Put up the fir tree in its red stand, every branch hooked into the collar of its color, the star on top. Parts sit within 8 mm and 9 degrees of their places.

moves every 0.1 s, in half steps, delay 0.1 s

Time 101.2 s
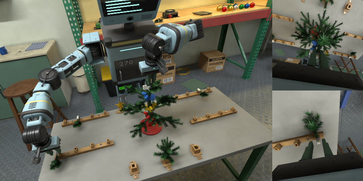C534 R375674377493596526403499476030e375594435 L510603416494598521403500475011e568553458

R500508500 L498504510
R500508500497500500500 L498504510
R500508500 L496506508
R500506500 L498506510
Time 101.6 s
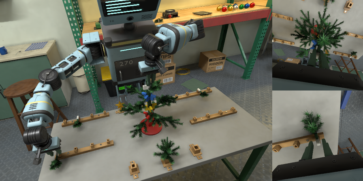C534 R375675377493597525403499476030e375595435 L509604418495598521403500475011e569553458

R500506500 L498506507499500498500
R500506500 L500508503
R500508500 L498510501
R500508500 L500512500
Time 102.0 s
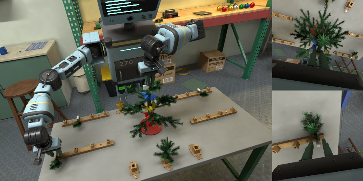C534 R375677377493597525403499476030e375595435 L509606420495598521403500475011e570554458

R500508500 L500512500e501498502
R500506500 L500510500
R500506500 L500510500
R500508500 L500512500
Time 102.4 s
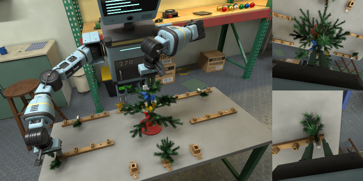C534 R375678377493597525403499476030e376596435 L509608420495598521403500475011e570554458

R500506500 L500510500
L500512500
L500510500
hold
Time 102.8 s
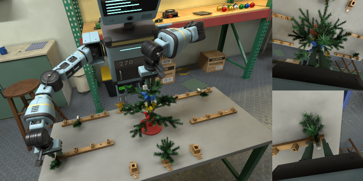C534 R375679377493597525403499476030e376597435 L509611420495598521403500475011e571555458

hold
R500500500500500500470 L500500500500500500519
hold
hold
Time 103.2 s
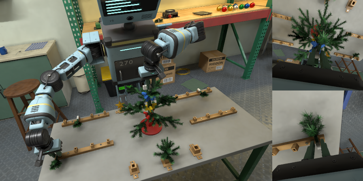C534 R375679377493597525403499476013e376597435 L509611420495598521403500475023e571555458

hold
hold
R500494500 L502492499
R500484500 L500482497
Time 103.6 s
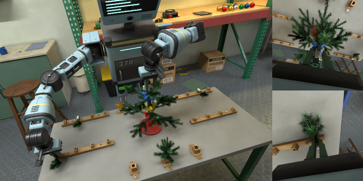C534 R375679377493597525403499476011e376597435 L509611420495598521403501475030e571555458

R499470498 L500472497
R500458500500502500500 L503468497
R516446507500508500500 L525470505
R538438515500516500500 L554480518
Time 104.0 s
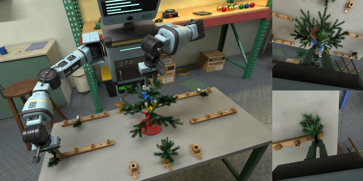C534 R375673377493597524403499477011e374594436 L509606419495598521403500475030e570553458

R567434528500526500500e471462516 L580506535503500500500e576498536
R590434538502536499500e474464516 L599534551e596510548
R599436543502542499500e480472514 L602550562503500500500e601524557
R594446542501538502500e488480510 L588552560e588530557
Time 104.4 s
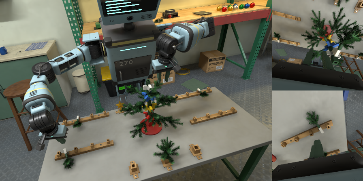C534 R391658383499597525400499500000e368586439 L528608428495597522403501475030e585553466

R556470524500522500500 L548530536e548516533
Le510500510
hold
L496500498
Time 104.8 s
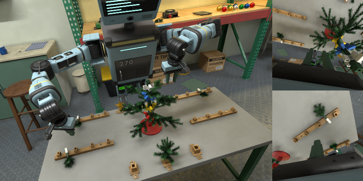C534 R401652388502597524401499514000e366583441 L537614434495597523403500475030e598557473

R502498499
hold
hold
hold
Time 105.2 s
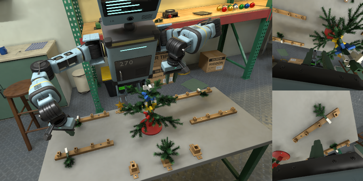C534 R401652387503597524401499513000e366583441 L537613434495597523403501475030e597557473

R495510497503494500526
R487520493507484499500
R473540486512472498500
R464556478514460499500
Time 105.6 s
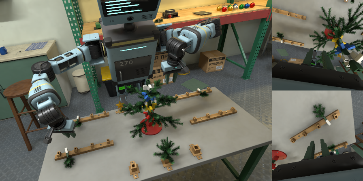C534 R399655386501596528400499505026e367585439 L537613434495597523403501475030e597557473

R456564474517452502500
R455564470518450503500
R460556476517454505500
R469546484512462506500
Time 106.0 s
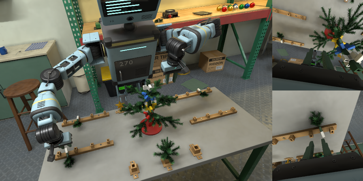C534 R389669381488591540405501470026e380592431 L537613434495597523403501475030e597557473

R478534495507474505500
R488524502504486502500
R494512502501494502500
hold
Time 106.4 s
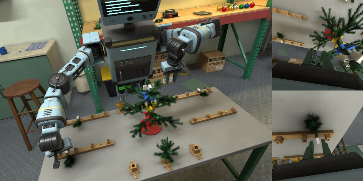C534 R385676380479588542411501455026e389599428 L537613434495597523403501475030e597557473

hold
R500500500
R498504501
R498508504501502502500
R498510507503502503500
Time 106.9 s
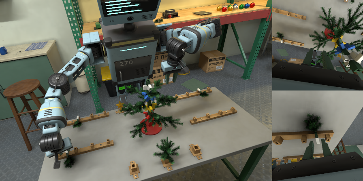C534 R385676380479588542411500454026e389599428 L537613434495597523403501475030e597557473

R499510506
R498510504500500503500
R498510504501502504500
R497510505
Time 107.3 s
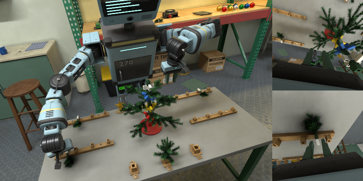C534 R385678381477587543411499455026e389600428 L537613434495597523403501475030e597557473

R497510505
R497510505500500503500
R498510504
R499510506
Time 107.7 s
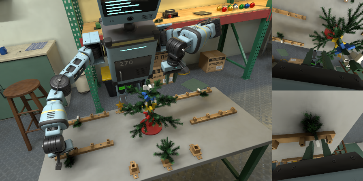C534 R384680382476587544410497456026e390601428 L537613434495597523403501475030e597557473

R497510505
R497510505
R498510504
R500506503
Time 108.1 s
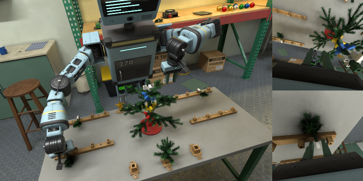C534 R383683384475587544410497456026e389603429 L537613434495597523403501475030e597557473

hold
hold
R500500500500500500474
hold
